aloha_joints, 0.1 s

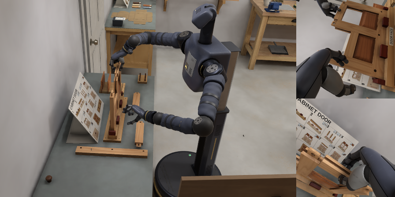R joints 65 54 -57 123 48 -97 69, 519 -235 335, 1 0 -100, 97 -24 1, 17, tips 16 29 124, 24 61 126, 6 61 125, -10 43 56, -22 42 51. L joints 60 58 -100 116 -60 -23 87, 513 104 200, 74 -24 -63, -16 85 -51, 59, tips 15 -10 124, 24 -83 125, 7 -84 126, -10 -40 66, -21 -39 60. Torso joints 790. Base. Camera 759 1440 1268, -22 -80 -56, -97 23 5
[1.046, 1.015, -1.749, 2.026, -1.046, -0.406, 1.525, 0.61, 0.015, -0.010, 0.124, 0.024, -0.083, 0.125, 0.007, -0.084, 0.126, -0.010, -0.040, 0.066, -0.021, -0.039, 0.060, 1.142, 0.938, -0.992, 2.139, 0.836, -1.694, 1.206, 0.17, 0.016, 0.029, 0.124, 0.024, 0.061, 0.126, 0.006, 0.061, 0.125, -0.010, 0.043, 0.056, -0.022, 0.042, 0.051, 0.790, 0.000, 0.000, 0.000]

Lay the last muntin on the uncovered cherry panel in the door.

[1.046, 1.015, -1.749, 2.026, -1.045, -0.406, 1.524, 0.61, 0.015, -0.010, 0.124, 0.024, -0.083, 0.125, 0.007, -0.084, 0.126, -0.010, -0.040, 0.066, -0.021, -0.039, 0.059, 1.116, 0.942, -1.001, 2.143, 0.812, -1.674, 1.214, 0.02, 0.018, 0.047, 0.118, 0.022, 0.049, 0.122, 0.006, 0.054, 0.122, -0.011, 0.043, 0.056, -0.021, 0.041, 0.052, 0.790, 0.000, 0.000, 0.000]
